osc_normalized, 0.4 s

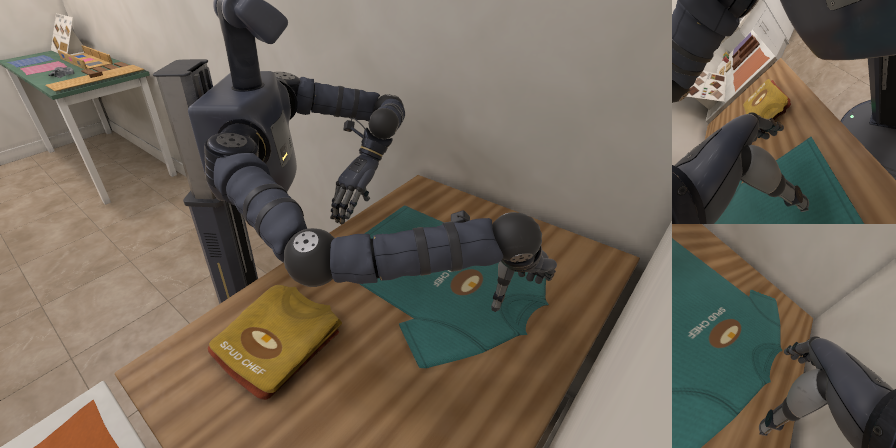R 648 -360 932, 0 0 -100, 61 79 0, 96, tips 15 -12 123, 21 106 124, 4 106 125, -13 107 122, -28 104 102. L 307 -94 932, 0 0 -100, 62 79 0, 96, tips 15 12 123, 21 -106 124, 4 -106 125, -13 -107 122, -28 -104 102. Base. Camera 414 -954 1509, -14 80 -59, 99 14 -5

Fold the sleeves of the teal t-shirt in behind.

[-0.003, -0.010, 0.000, 0.000, 0.000, 0.000, -1.00, 0.000, 0.000, 0.000, 0.000, 0.000, 0.000, 0.000, 0.000, 0.000, 0.000, 0.000, 0.000, 0.000, 0.000, 0.000, -0.003, -0.008, -0.001, 0.000, 0.000, 0.000, -1.00, 0.000, 0.000, 0.000, 0.000, 0.000, 0.000, 0.000, 0.000, 0.000, 0.000, 0.000, 0.000, 0.000, 0.000, 0.000, 0.000, 0.000, 0.035]
